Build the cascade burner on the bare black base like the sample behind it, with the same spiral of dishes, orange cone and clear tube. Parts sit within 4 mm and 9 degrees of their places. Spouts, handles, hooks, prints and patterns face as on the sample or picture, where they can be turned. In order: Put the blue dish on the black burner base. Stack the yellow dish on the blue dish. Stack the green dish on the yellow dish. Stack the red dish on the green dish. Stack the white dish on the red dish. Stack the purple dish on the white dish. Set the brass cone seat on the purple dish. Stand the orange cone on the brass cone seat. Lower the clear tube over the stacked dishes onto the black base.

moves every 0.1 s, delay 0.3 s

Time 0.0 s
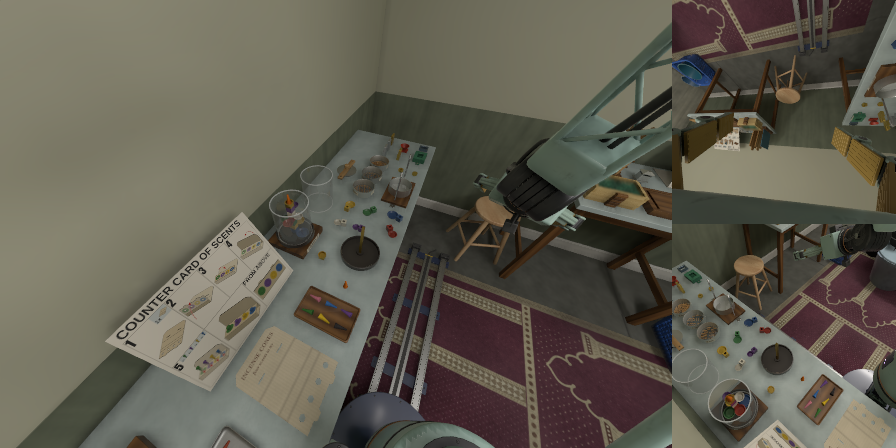C549 R627609371557562554431501572176e567448283

hold
B496500500
B485500500
B469500500
B456500500
B448500500
B445500500
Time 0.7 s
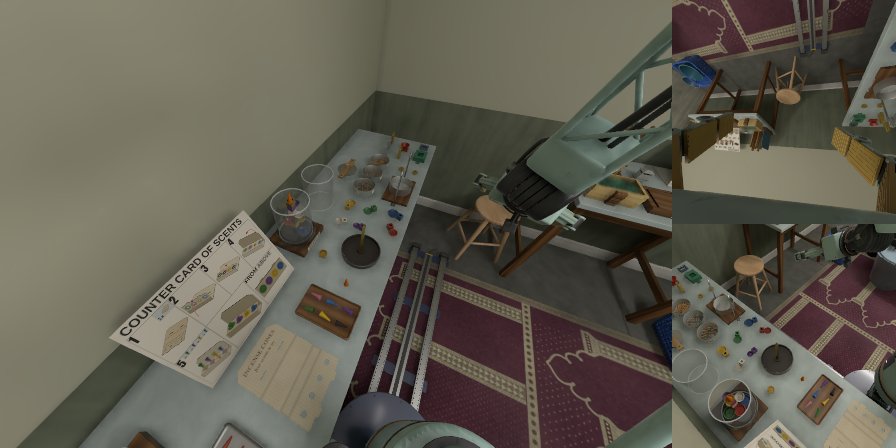C549 R627610371557562554431501572176e567448282

B447500500
B455500501
B467501501
B482501500
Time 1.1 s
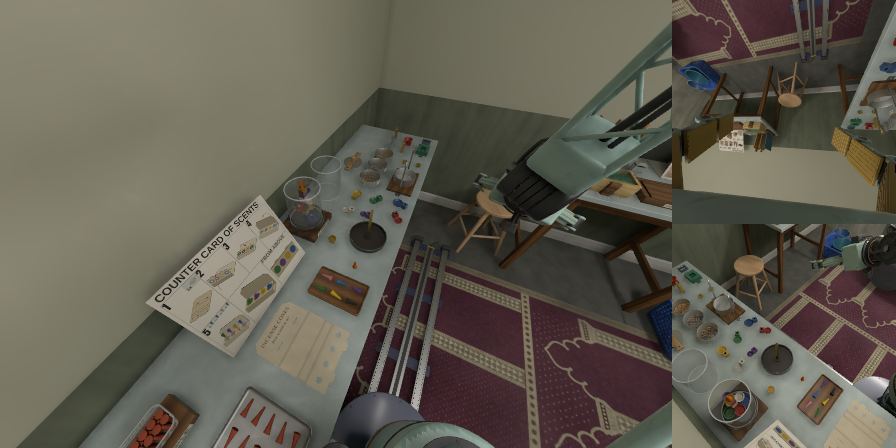C549 R628609371557562554431501572176e567448283

hold
hold
hold
hold
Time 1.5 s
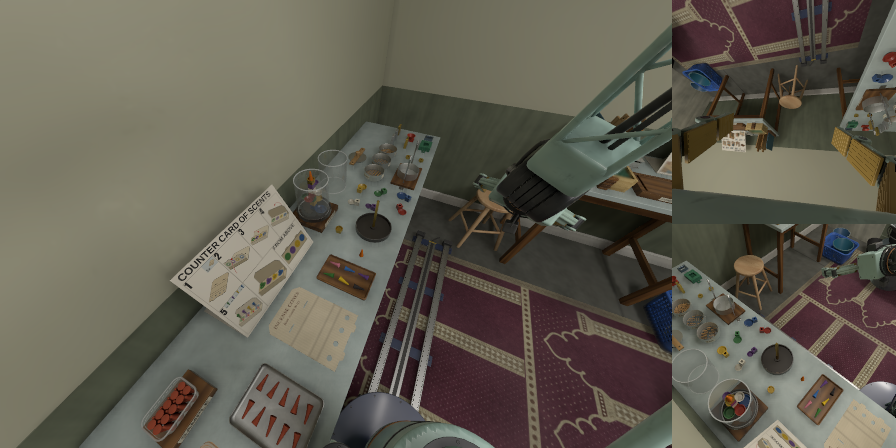C549 R627609371557561554431501572176e567448283

hold
hold
R497504507500500500460
R493509516499500501460
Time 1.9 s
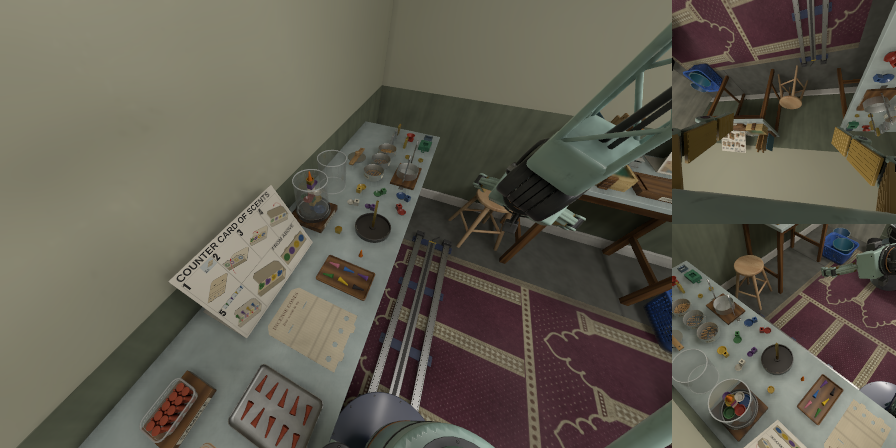C549 R627609371557562554431501572176e567448282

R488515529498500502460
R484518537496500504460
R482517542494501506460
R481515542493501508460
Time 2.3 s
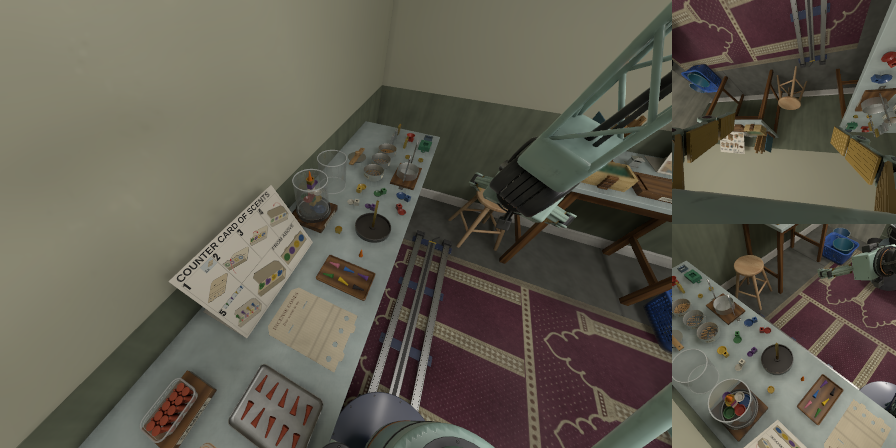C549 R625613378556563553431501572160e566450289

R482511538493500509460
R485509534494499508460
R487506530495499508460
R488506529496499507460
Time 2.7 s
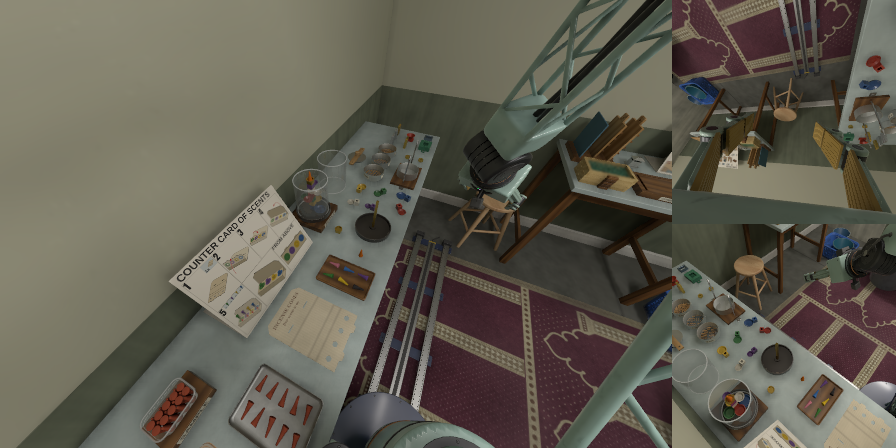C549 R617620395551573545433502574103e564455299

R488506528496499507469
R489507527496499506500
R489507526496500506500
R489508526496500506500
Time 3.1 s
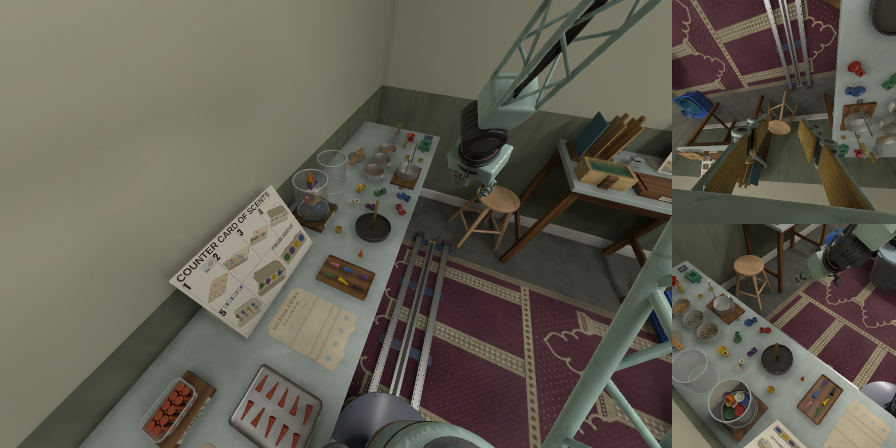C549 R612623407544581538433502574045e564459306

R489509527496500507500
R489510528495500507500
R487512529495500507500
R485516533495500508500
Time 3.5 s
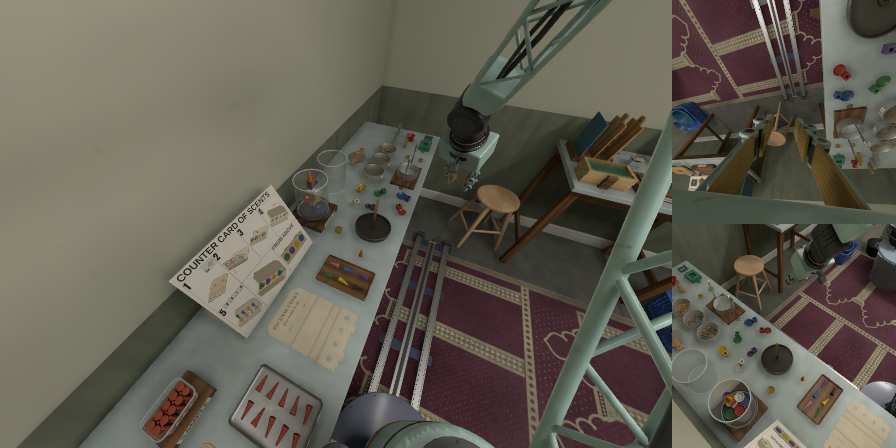C549 R607626418537587532433501574043e564464314

R484519537494500509500
R483524540493500510500
R481528541492500511500
R482532540492500511500
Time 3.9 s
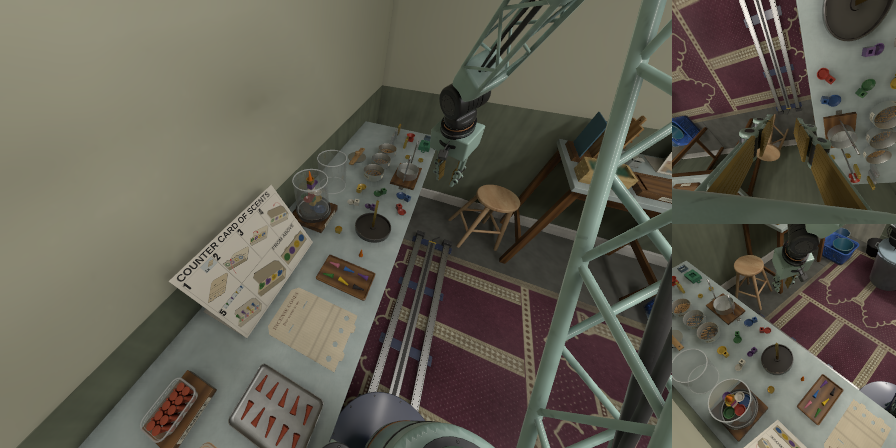C549 R601632432527594522434501575043e565474327

R483534539493500511500
R485533534494500510500
R488530528495500509500
R492524520498500506500
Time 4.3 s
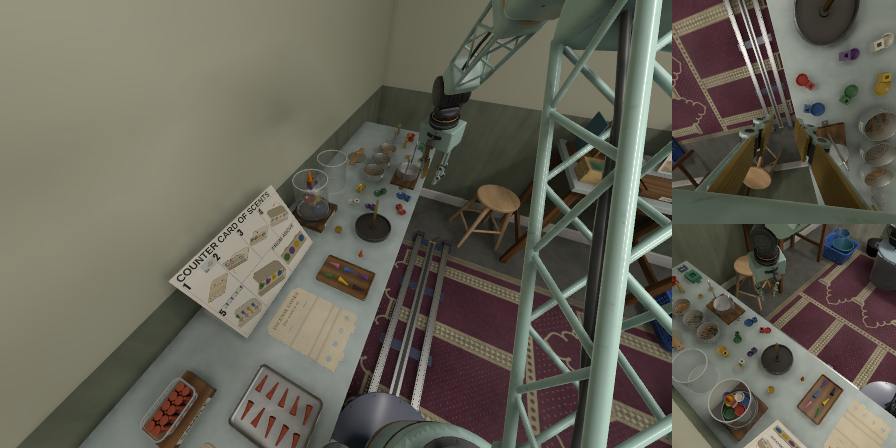C549 R593645449513599508434502575043e568493347

R496517513500500504500
R498508505
hold
hold
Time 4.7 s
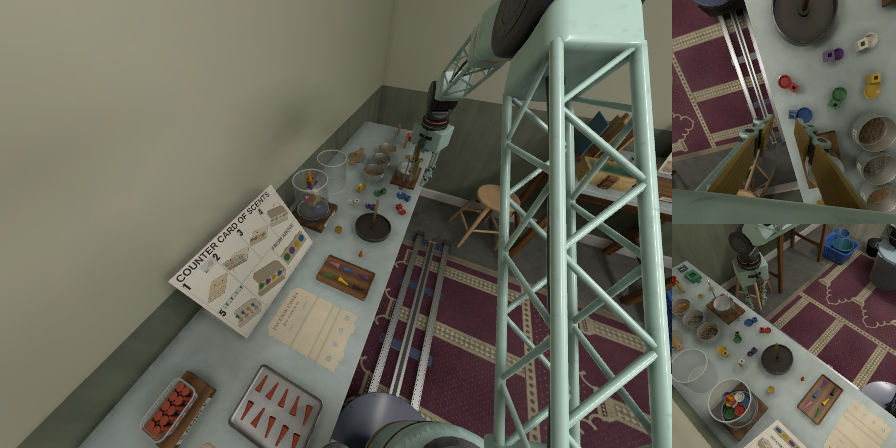C549 R589655459503600501434501575043e571509358

hold
hold
hold
hold
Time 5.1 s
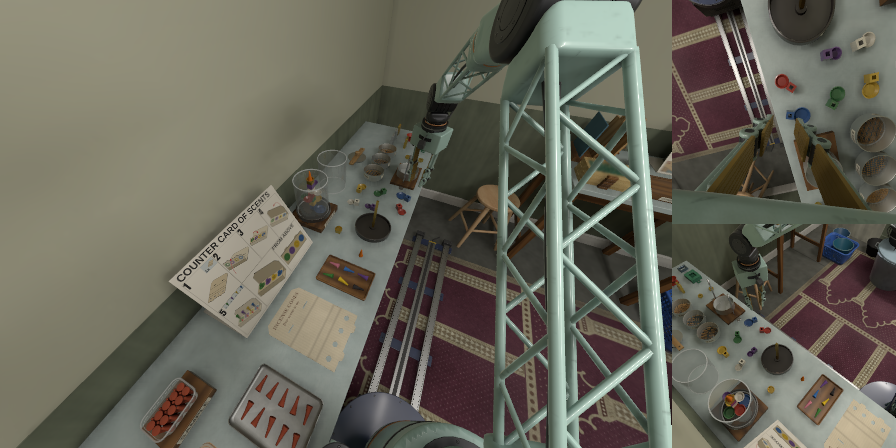C549 R589656459503600503434500575043e571509358

R501500501
hold
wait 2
R499508503499500500500
R498517506499499501500
